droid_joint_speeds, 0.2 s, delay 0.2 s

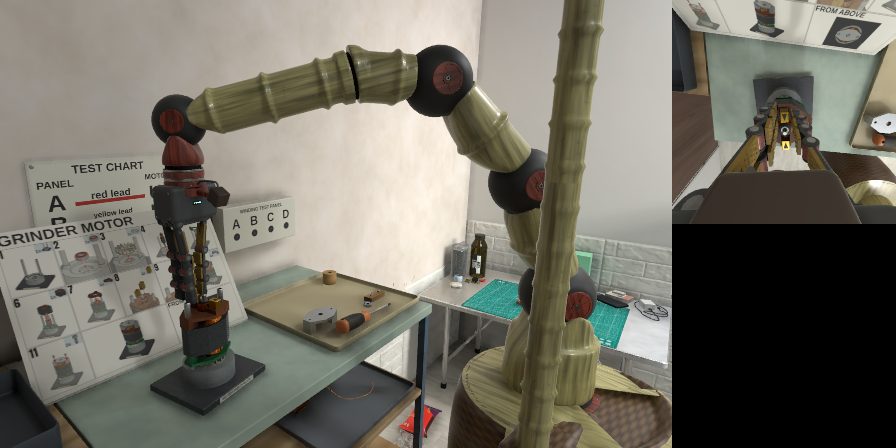R joints -53 22 12 70 0 76 34, 428 526 174, 0 0 -100, 32 -95 0, 19. Torso joints 64. Camera -244 781 440, 74 -64 -22, -65 -76 0

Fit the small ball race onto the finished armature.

[0.04, -0.08, -0.07, -0.02, 0.00, 0.18, 0.00, 0.76, 0.000]
